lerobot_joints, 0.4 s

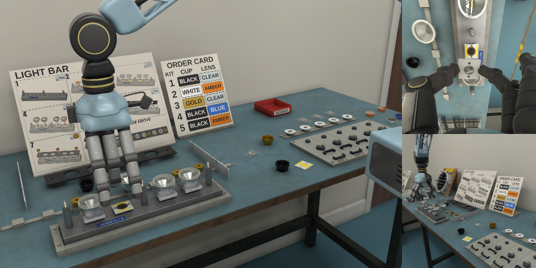R joints -24 57 53 90 -49 59 -94, 460 622 924, -3 1 -100, -100 -8 3, 34, tips 0 -30 175, 30 100 175, 0 27 177, -30 100 175. Torso joints 524. Base. Camera -289 663 1308, 88 -28 -39, -32 -95 -4
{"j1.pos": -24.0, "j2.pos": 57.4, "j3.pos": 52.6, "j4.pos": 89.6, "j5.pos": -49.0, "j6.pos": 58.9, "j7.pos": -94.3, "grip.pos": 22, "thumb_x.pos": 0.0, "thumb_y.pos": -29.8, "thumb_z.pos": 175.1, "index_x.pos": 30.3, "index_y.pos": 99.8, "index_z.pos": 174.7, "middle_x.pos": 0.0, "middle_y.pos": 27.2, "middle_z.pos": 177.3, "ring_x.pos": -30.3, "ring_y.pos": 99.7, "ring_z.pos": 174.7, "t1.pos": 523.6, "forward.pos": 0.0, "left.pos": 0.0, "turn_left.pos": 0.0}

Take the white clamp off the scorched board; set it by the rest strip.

{"j1.pos": -33.4, "j2.pos": 62.7, "j3.pos": 47.1, "j4.pos": 69.5, "j5.pos": -43.4, "j6.pos": 65.5, "j7.pos": -77.7, "grip.pos": 12, "thumb_x.pos": 0.0, "thumb_y.pos": -12.2, "thumb_z.pos": 169.3, "index_x.pos": 30.3, "index_y.pos": 99.4, "index_z.pos": 174.9, "middle_x.pos": 0.0, "middle_y.pos": -0.7, "middle_z.pos": 166.3, "ring_x.pos": -30.3, "ring_y.pos": 99.4, "ring_z.pos": 174.9, "t1.pos": 523.3, "forward.pos": -0.1, "left.pos": 0.1, "turn_left.pos": 0.0}
